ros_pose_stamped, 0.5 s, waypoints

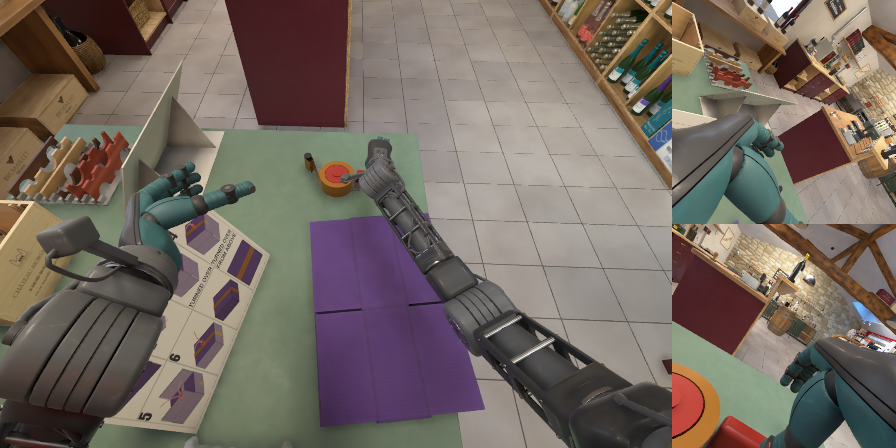R 750 -399 89, 37 -24 -90, 74 -50 44, 63, tips 15 8 125, 21 86 125, 4 86 125, -12 87 122. L 512 6 461, 48 -85 -22, -79 -53 31, 96, tips 15 12 123, 21 -106 124, 4 -106 125, -13 -107 122. Base. Head -25 58. Camera 222 -29 753, 48 -22 -85, -42 -91 0
right_pose: {position: {x: 0.7502, y: -0.3987, z: 0.0888}, orientation: {x: 0.860, y: 0.458, z: 0.112, w: 0.198}}
right_gripper: {position: 0.0626}
right_thumb: {thumb_x: 0.0149, thumb_y: 0.0081, thumb_z: 0.1247}
right_index: {index_x: 0.0207, index_y: 0.0856, index_z: 0.1253}
right_middle: {middle_x: 0.0039, middle_y: 0.0859, middle_z: 0.1252}
right_ring: {ring_x: -0.0122, ring_y: 0.0869, ring_z: 0.1216}
left_pose: {position: {x: 0.5116, y: 0.0063, z: 0.4611}, orientation: {x: 0.729, y: -0.280, z: 0.483, w: 0.396}}
left_gripper: {position: 0.0960}
left_thumb: {thumb_x: 0.0151, thumb_y: 0.0120, thumb_z: 0.1231}
left_index: {index_x: 0.0211, index_y: -0.1057, index_z: 0.1242}
left_middle: {middle_x: 0.0040, middle_y: -0.1062, middle_z: 0.1253}
left_ring: {ring_x: -0.0125, ring_y: -0.1069, ring_z: 0.1215}
base: {forward: 0.0000, left: 0.0000, turn_left: 0.000}
head: {pan: -0.437, tilt: 1.014}

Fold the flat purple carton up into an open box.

right_pose: {position: {x: 0.7500, y: -0.3999, z: 0.0636}, orientation: {x: 0.857, y: 0.462, z: 0.113, w: 0.197}}
right_gripper: {position: 0.0448}
right_thumb: {thumb_x: 0.0149, thumb_y: 0.0181, thumb_z: 0.1248}
right_index: {index_x: 0.0207, index_y: 0.0771, index_z: 0.1253}
right_middle: {middle_x: 0.0040, middle_y: 0.0759, middle_z: 0.1253}
right_ring: {ring_x: -0.0122, ring_y: 0.0760, ring_z: 0.1217}
left_pose: {position: {x: 0.5116, y: 0.0064, z: 0.4612}, orientation: {x: 0.729, y: -0.280, z: 0.483, w: 0.396}}
left_thumb: {thumb_x: 0.0150, thumb_y: 0.0120, thumb_z: 0.1231}
left_index: {index_x: 0.0211, index_y: -0.1056, index_z: 0.1243}
